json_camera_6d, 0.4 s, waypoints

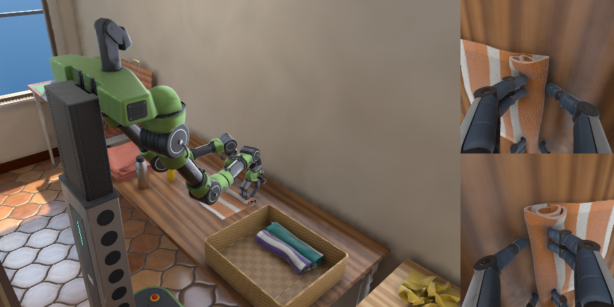R 89 208 1893, -24 93 29, -72 3 -69, 30, tips 0 -24 145, 12 24 147, -12 23 147. L -14 151 1995, -24 93 29, 72 -3 69, 30, tips 0 23 146, 12 -24 147, -12 -24 147. Base. Camera 1920, 1 -88 -48
{"right": {"position": [0.089, 0.208, 1.893], "rotation": [0.651, 0.374, -0.661, -0.722, 0.035, -0.692], "gripper": 0.030, "thumb": [0.000, -0.024, 0.145], "index": [0.012, 0.024, 0.147], "middle": [-0.012, 0.023, 0.147]}, "left": {"position": [-0.014, 0.151, 1.995], "rotation": [-0.648, -0.373, 0.664, 0.724, -0.033, 0.689], "gripper": 0.030, "thumb": [0.000, 0.023, 0.146], "index": [0.012, -0.024, 0.147], "middle": [-0.012, -0.024, 0.147]}, "base": [0.000, 0.000, 0.000]}

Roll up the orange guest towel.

{"right": {"position": [0.085, 0.210, 1.890], "rotation": [0.651, 0.371, -0.662, -0.722, 0.032, -0.692], "gripper": 0.015, "thumb": [0.000, -0.016, 0.145], "index": [0.012, 0.015, 0.147], "middle": [-0.012, 0.016, 0.147]}, "left": {"position": [-0.019, 0.153, 1.992], "rotation": [-0.648, -0.375, 0.662, 0.723, -0.030, 0.690], "gripper": 0.013, "thumb": [0.000, 0.014, 0.146], "index": [0.012, -0.016, 0.147], "middle": [-0.012, -0.015, 0.147]}, "base": [0.000, 0.000, 0.000]}
